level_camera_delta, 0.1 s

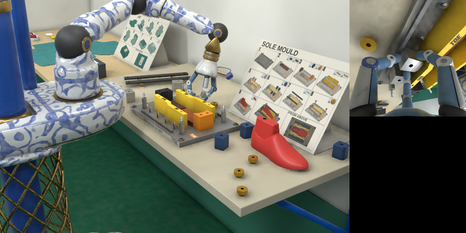R 85 607 1579, -27 95 -16, -80 -32 -50, 40, tips 0 -24 144, 27 13 146, -27 13 146. Base. Camera 1487, -1 40 92, 100 1 0

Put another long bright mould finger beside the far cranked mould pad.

R499490503500500500501t500500500i500500500m497500500 B500500500
